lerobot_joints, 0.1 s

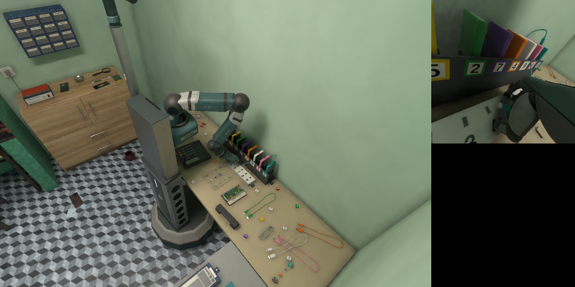R joints 45 80 129 -68 24, 315 -218 27, 24 11 -96, 43 -90 0, 3, tips 17 34 105, 21 60 108, 7 44 63. Torso joints 806. Base. Camera -452 -838 1249, 48 49 -73, 73 -69 1
{"j1.pos": 45.2, "j2.pos": 79.9, "j3.pos": 128.7, "j4.pos": -68.5, "j5.pos": 24.4, "grip.pos": 3, "thumb_x.pos": 16.6, "thumb_y.pos": 34.4, "thumb_z.pos": 105.2, "index_x.pos": 21.1, "index_y.pos": 60.5, "index_z.pos": 107.8, "middle_x.pos": 6.5, "middle_y.pos": 44.4, "middle_z.pos": 63.1, "t1.pos": 806.1, "forward.pos": 0.0, "left.pos": 0.0, "turn_left.pos": 0.0}

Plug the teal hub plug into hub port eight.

{"j1.pos": 45.5, "j2.pos": 83.3, "j3.pos": 128.1, "j4.pos": -74.7, "j5.pos": 35.3, "grip.pos": 0, "thumb_x.pos": 19.3, "thumb_y.pos": 48.7, "thumb_z.pos": 97.4, "index_x.pos": 21.0, "index_y.pos": 44.5, "index_z.pos": 98.4, "middle_x.pos": 6.6, "middle_y.pos": 44.5, "middle_z.pos": 63.1, "t1.pos": 806.0, "forward.pos": 0.0, "left.pos": 0.0, "turn_left.pos": 0.0}
